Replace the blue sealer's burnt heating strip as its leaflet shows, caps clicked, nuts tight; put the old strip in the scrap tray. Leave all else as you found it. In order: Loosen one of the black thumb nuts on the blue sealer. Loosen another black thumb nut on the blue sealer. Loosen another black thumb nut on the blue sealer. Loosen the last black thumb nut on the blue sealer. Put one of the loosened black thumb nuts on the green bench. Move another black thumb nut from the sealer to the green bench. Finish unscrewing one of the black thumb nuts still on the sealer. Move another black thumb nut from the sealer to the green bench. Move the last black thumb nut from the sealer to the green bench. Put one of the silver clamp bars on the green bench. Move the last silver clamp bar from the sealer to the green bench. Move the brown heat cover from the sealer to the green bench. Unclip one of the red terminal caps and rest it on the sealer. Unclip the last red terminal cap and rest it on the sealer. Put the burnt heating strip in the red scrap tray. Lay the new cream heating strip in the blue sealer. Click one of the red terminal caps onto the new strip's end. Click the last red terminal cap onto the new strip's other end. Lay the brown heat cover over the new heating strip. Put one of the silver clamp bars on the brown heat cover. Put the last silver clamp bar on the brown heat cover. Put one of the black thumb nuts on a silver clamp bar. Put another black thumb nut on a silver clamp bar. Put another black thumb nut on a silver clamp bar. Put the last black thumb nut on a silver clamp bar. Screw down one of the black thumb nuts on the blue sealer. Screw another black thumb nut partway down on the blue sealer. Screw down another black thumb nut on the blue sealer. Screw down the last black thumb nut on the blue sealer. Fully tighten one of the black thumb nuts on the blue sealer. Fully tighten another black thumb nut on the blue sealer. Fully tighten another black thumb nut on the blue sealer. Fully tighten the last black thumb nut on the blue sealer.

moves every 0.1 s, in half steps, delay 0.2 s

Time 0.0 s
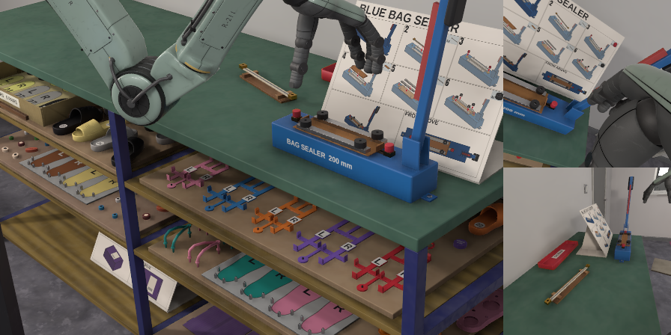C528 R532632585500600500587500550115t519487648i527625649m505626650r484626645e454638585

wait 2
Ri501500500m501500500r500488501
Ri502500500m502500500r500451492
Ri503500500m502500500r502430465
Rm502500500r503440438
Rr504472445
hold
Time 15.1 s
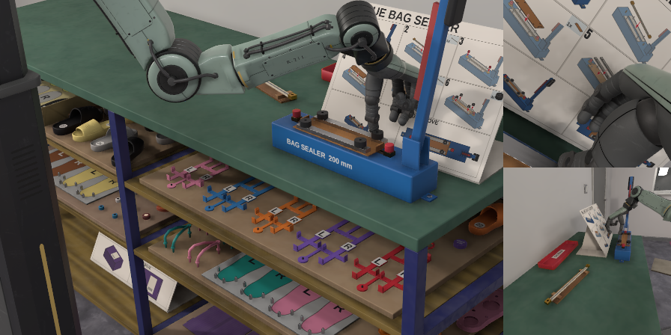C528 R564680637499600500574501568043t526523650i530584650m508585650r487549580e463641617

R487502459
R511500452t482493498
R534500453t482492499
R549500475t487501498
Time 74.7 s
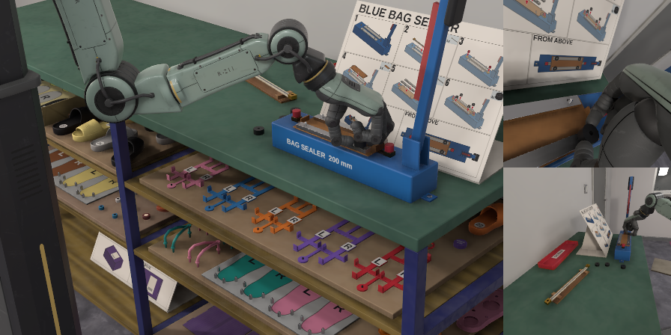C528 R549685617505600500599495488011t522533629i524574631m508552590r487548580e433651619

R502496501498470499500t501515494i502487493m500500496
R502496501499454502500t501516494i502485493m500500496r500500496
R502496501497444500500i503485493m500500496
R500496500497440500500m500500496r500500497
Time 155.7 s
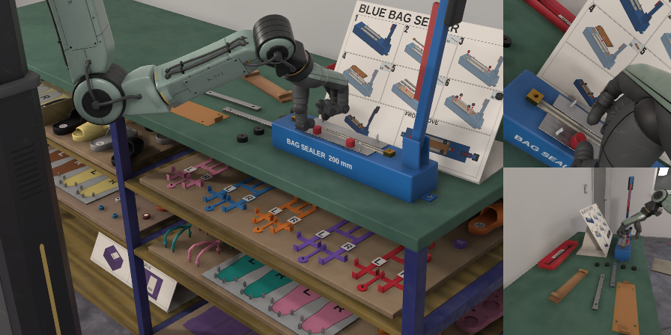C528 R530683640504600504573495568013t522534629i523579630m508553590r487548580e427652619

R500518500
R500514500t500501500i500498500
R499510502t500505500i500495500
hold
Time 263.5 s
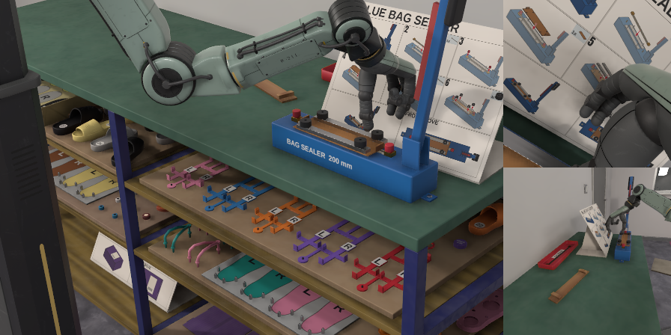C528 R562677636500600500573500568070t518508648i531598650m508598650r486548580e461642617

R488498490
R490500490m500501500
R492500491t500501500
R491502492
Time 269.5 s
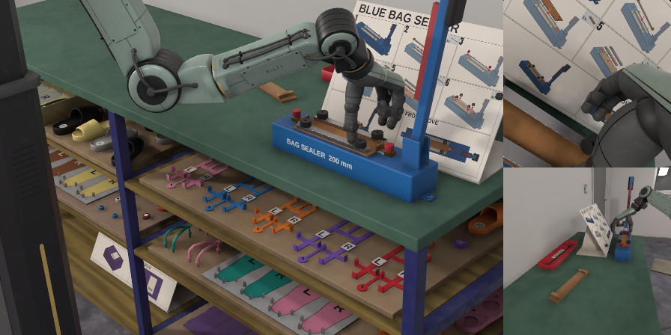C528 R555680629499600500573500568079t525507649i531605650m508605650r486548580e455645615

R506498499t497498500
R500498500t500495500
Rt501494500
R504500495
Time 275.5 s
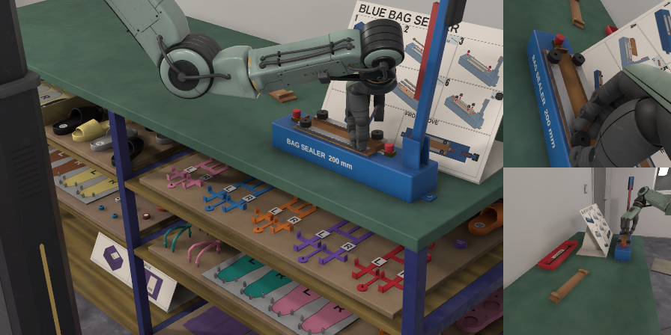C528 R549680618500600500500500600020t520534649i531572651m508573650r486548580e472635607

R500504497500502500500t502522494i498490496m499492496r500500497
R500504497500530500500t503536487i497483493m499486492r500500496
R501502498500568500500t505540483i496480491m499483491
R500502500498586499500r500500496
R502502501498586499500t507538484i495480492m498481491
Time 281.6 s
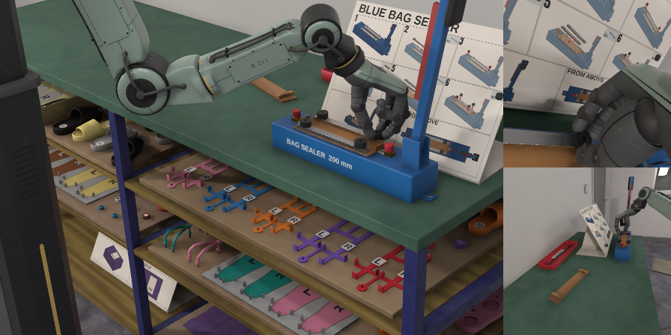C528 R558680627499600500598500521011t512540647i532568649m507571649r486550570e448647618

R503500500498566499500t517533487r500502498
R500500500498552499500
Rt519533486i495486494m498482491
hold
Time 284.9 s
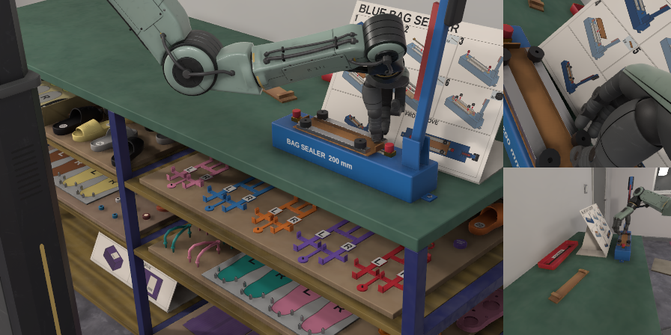C528 R558680627500600500524500597021t519535649i531576650m508575650r486548580e473635610

Rt500501500i500499500m501500500
R498500499500516500500t501512498i499494499m500496498r500500498
R498500499500550500500t502520495i499490498m500492496r500500496
R498500499498574499500t502520494i499491497m499491496
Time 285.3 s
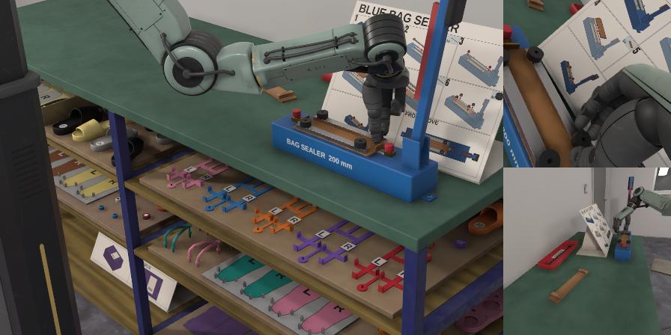C528 R558680627499600500526500597020t519534649i531576650m508572650r486548580e473635610

R499498502498578499500t504524492i498490497m499489495r500500496
R497498503500576500500t506527490i497488495m499487493r500500497
R500498503501574498500t509530488i497487495m499484492r500500497
R500498503500572497500t512533486i498486495m499482491r500501497
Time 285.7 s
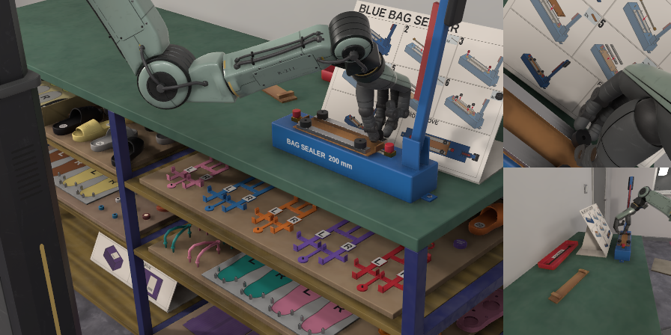C528 R558681627499600500571501570014t514539648i531572649m508571650r486548575e460642613

R499498502498568499500t514535485i498486495m499482491r500501497
R500498500498568499500t518535485m498479489r500501497
R501500498499568502500t520534486m497477488r500501497
R500502497499568502500t523533486m496474486
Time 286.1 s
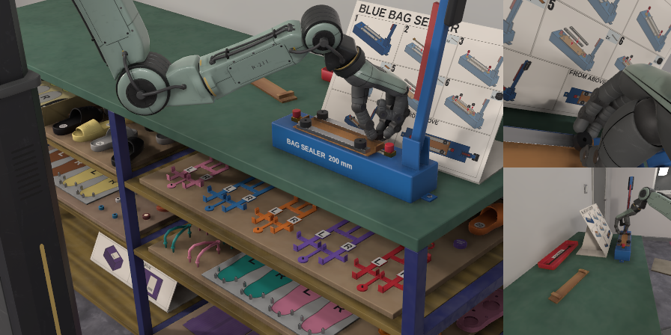C528 R558680627500600501597500525011t508541646i531569648m510574651r486549571e448647618

R501506496499568502500t517530488m497477488r500501498
R497510503500556503500t512529488i497488496m499482492r500502499
R496510505499530502500
hold
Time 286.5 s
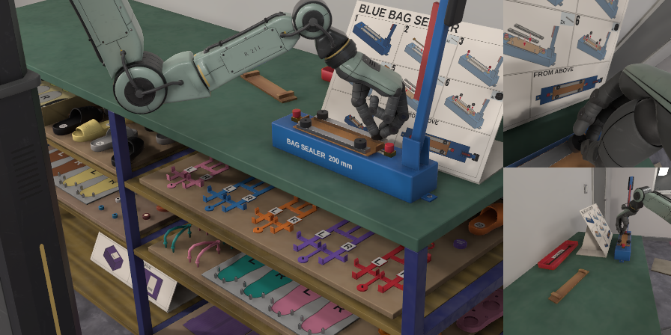C528 R559679626501600501597499475000t510548644i531564646m509568648r486550568e446648622

hold
hold
Rt514526488i498491496m498484492
R496510502501500506500t512512496i499500499m499493496r500498504
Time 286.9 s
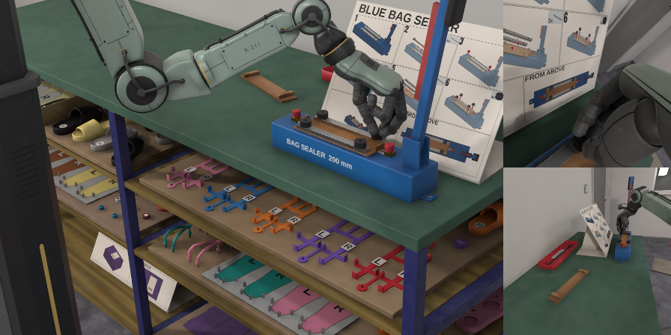C528 R559679626502600500595498468000t509549645i530563647m509568649r486552568e446648623

Rt511494502i501511502m499506499r500497508
Rt510484504i502516503m500512501r500499508
Rt511481504i501517503m500513501r500499507
Rt510480504m500508501r500499505
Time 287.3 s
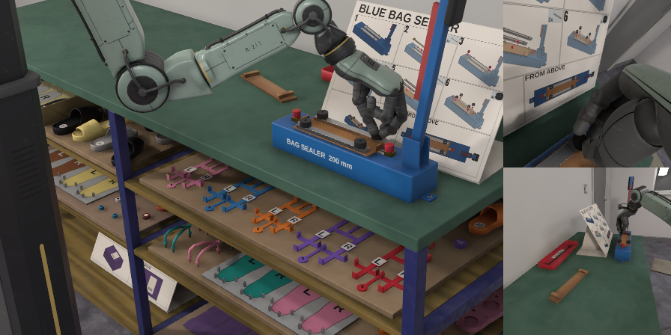C528 R558679626501600500595499468002t511548645i530568648m508570648r486549574e446648623

Rt508483503i499503500m500502500
R500502503t502495501i499499500
R499490502t498503500
R499480502500498500500i500499500
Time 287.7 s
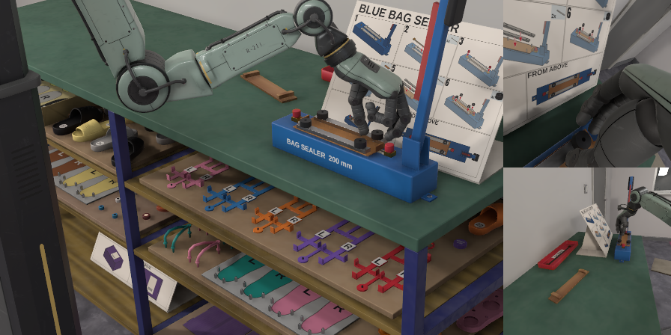C528 R558680627500600500595500468035t523527649i531581650m508581650r486548580e446648623

R495478509500486500500t498504499
R490482518500472500500
R487486525500466500500t499501500
R483490530500464500500
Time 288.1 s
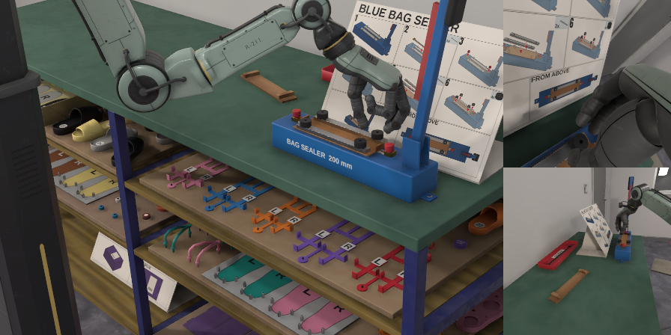C528 R557676628500600500597500475030t520532649i531580650m509580650r486548580e447648623

R481494533500464500500
R479496535500466500500
R481496536502466501500
R481498536502466501500
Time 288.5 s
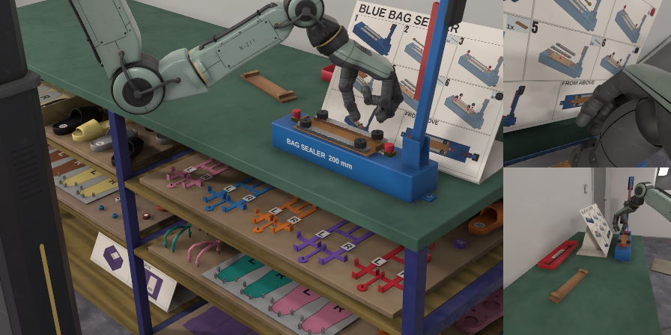C528 R554674635500600500600500502029t520532649i531580650m509580650r486548580e444648622

R481500536502466501500
R481502536502464501500
R481504536500464500500
R481504533500466500500
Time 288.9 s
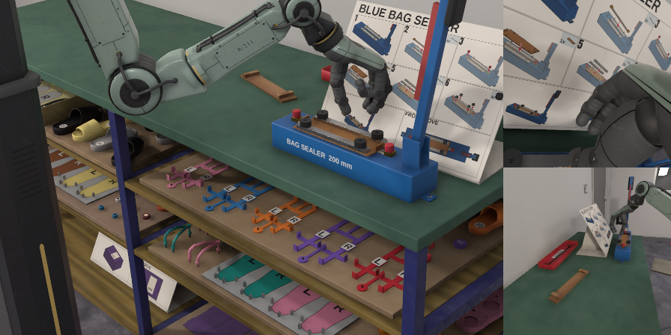C528 R550674643500600500596500529029t519532649i531580650m509580650r486548580e443649622

R481506533502466501500
R483508530502466501500
R486514527502466501500
R489518522502468501500
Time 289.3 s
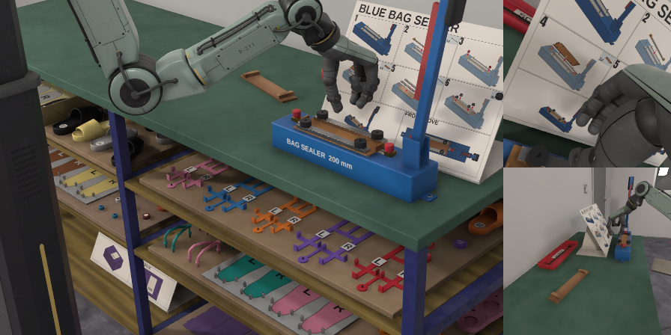C528 R545675651500600500584500554029t519532649i531580650m509580650r486548580e443649622

R494520511500480500500
R496518502
R480510496
R461502494
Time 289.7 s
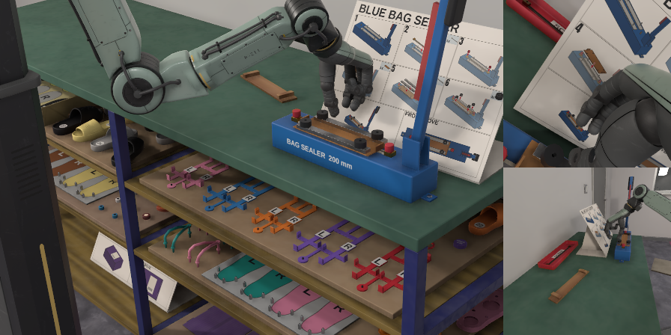C528 R543678655500600500573500569029t519532649i531580650m509580650r486548580e444648622

R458500501
R463500514t503499500
R476502529t507501500
R493502541t508504500
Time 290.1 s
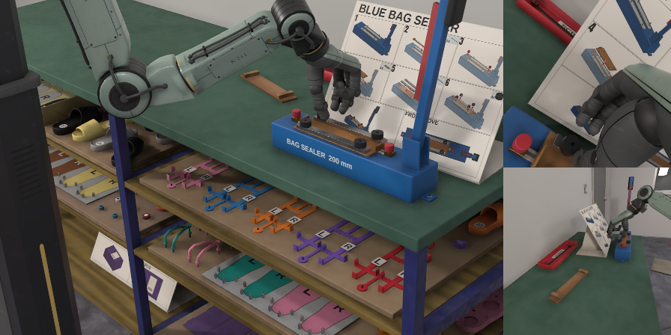C528 R536680654500600500573500569031t514530649i531580650m509580650r486548580e438650622

R514500537t507508499
R532500524t503511498
R539500503t499511498
R535498485
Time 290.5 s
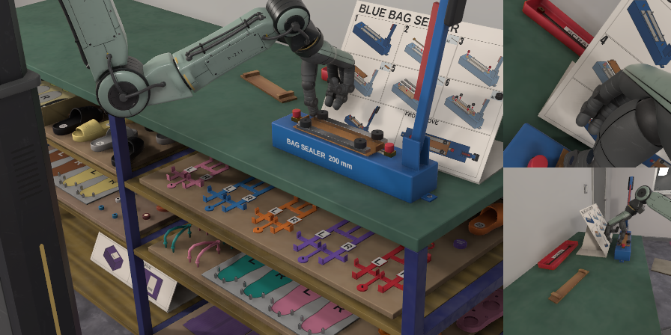C528 R536680661500600500573500569033t524529649i531580650m509580650r486548580e437650623

R522498469t494503500
R503498464t495499500
R484500469t496496501
R470500480t497492502
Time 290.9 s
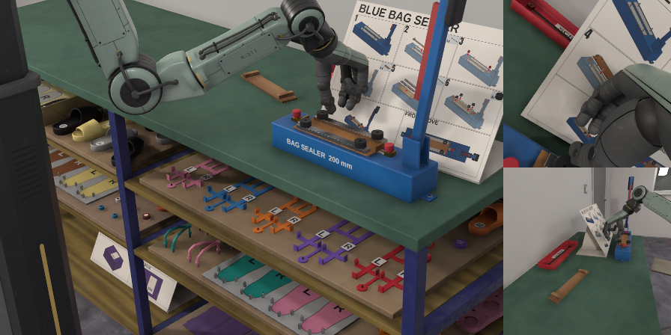C528 R542680659500600500573500569022t523539647i531580650m509580650r486548580e442649623

R463502498t499489502
R463504517t502488502
R476504532t507490502
R493504541t510497502
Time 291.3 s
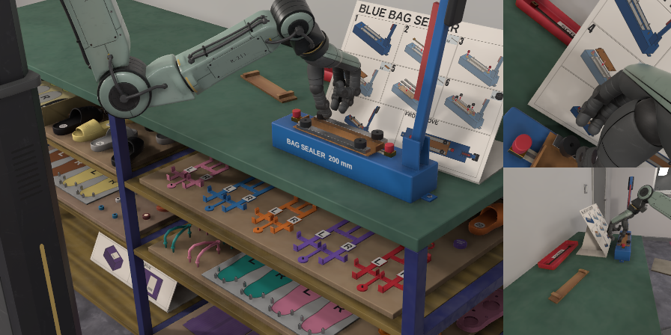C528 R536679654500600500573500568027t511534647i531580650m509580650r486548580e437650622

R502504530t510504501
Rt506508500
Rt502509499
Rt500507499
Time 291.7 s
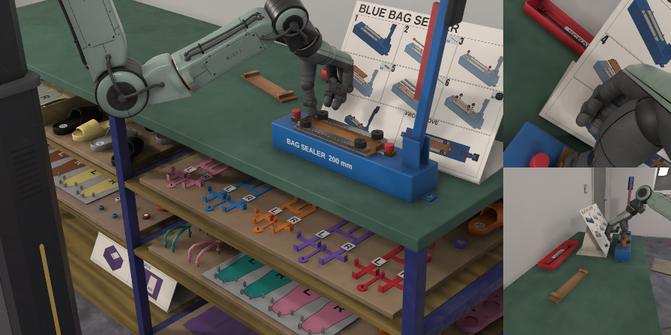C528 R534680661500600499573501569036t522525650i531580650m509580650r486548580e436650623

Rt498506499
Rt497505499
R509500505t496504499
R524500512
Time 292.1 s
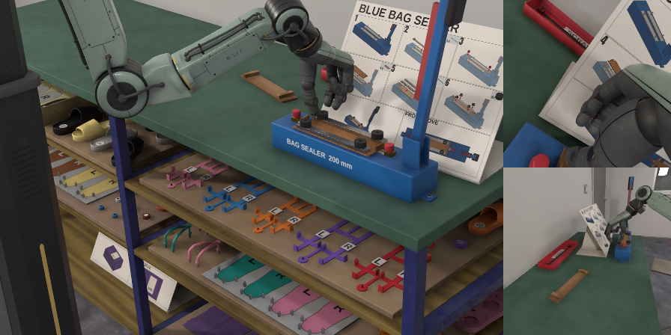C528 R534680660500600500573500568030t524531649i531580650m509580650r486548580e436650623

R535500505t495503499
R537500489
R527500473t493500499
R508498462t495498500
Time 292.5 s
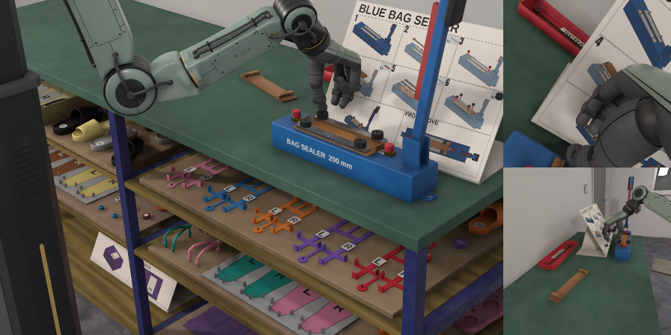C528 R539680662500600500573500568025t523536648i531580650m509580650r486548580e440650624

R495500468t498496500
Rt500496501
R498500499500500500500t502496501
Rt503497501
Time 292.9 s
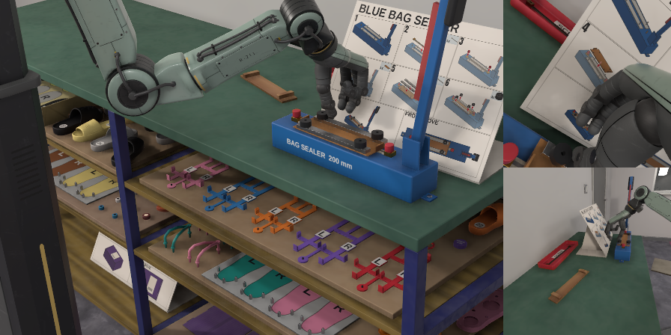C528 R541680655500600500573500568026t517535648i531580650m509580650r486548580e441649622

hold
Rt503497501
R499500502t503497501
R506500499
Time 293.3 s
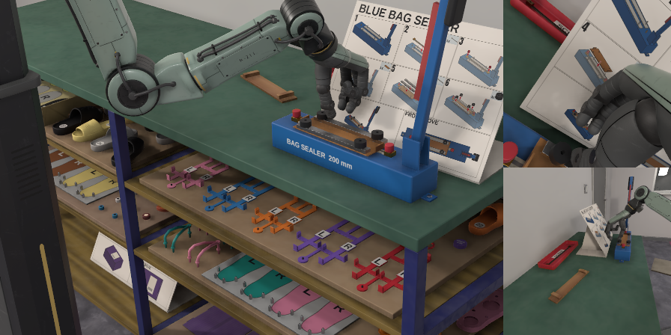C528 R541680655500600500573500569028t518533648i531580650m509580650r486548580e441649622

R510500498500496500500t504498501
R507500498500478500500
R501500498500458500500t501500500
R501500498500448500500t499501499
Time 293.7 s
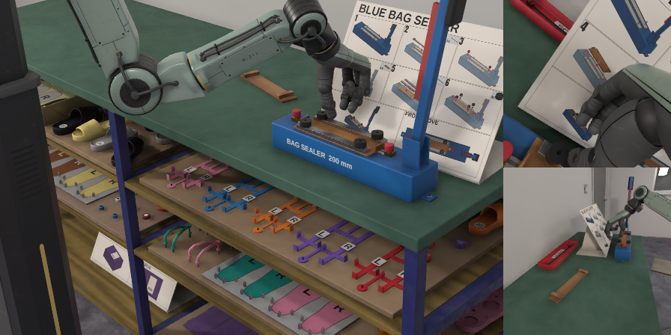C528 R542680655500600500570500571030t521531649i531580650m509580650r486548580e443649622

R501498498500450500500t498501499
R500492500502470501500
R500486500502488501500
R488484498500486500500
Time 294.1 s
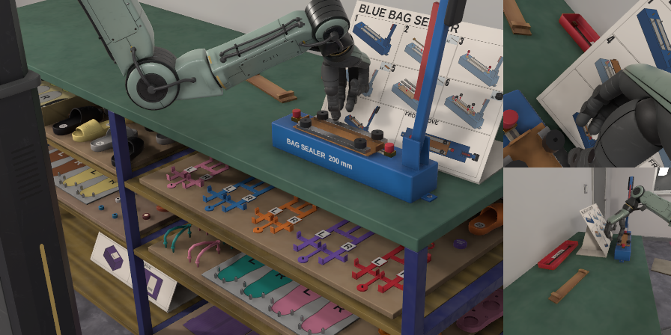C528 R543680655500600500540500591029t520532649i531580650m509580650r486548580e452646621

R478486498500474500500
R471492497500466500500
R470498496499464502500
R470506496499466502500
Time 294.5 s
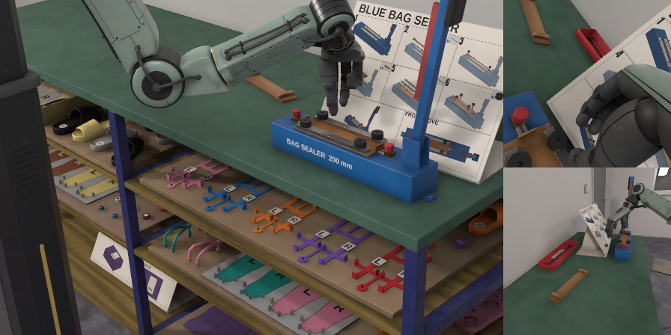C528 R539677654500600500525500597029t520532648i531580650m509580650r486548580e454645621

R473510499500468500500
R484514500502480501500
R496518499t500501500i500498500m500499500
R500514500499500502500t500504500i500495500m500495500
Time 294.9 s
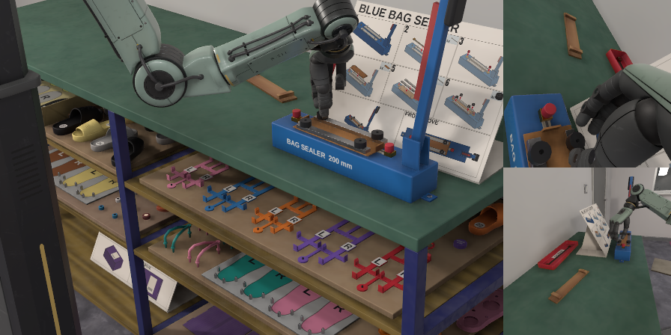C528 R533678654500600500500500600029t520532648i531580650m509580650r486548580e455645621

R500506500
Rt500504500i500495500m500495500
R500500500t500499500i500495500m500495500
Ri500495500m500495500
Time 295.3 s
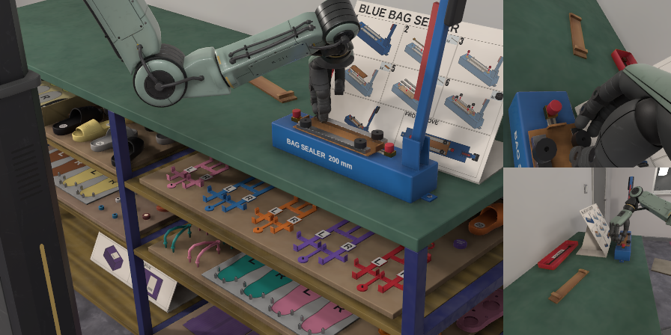C528 R533680654499600500500500600022t520535649i531575650m509576650r486548580e455645621

Ri500500499m500495500
Rt500508499i499495499m499497499
R501500498500506500500t502522494i498489496m499492496r500500497
R500500497500538500500t503533488i497483494m499487492r500500496
